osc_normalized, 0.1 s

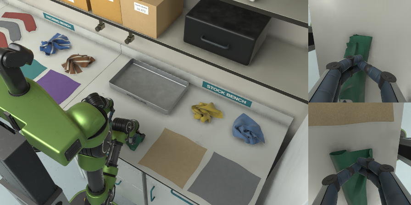R 394 -143 43, 0 0 -100, -100 0 0, 0, tips 0 -6 144, 12 3 146, -12 3 146. L 427 44 64, 0 0 -100, 100 0 0, 0, tips 0 4 144, 12 -2 146, -12 -2 145. Base. Camera -282 -729 1437, 53 35 -77, 54 -84 -1

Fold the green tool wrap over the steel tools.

[0.000, 0.000, 0.000, 0.000, 0.000, 0.000, 1.00, 0.000, -0.018, 0.010, 0.000, 0.021, 0.011, 0.000, 0.016, 0.010, 0.000, 0.000, 0.000, 0.000, 0.000, 0.000, 1.00, 0.000, 0.018, 0.014, 0.000, -0.015, 0.005, 0.000, -0.020, 0.012, 0.000, 0.000, 0.000]
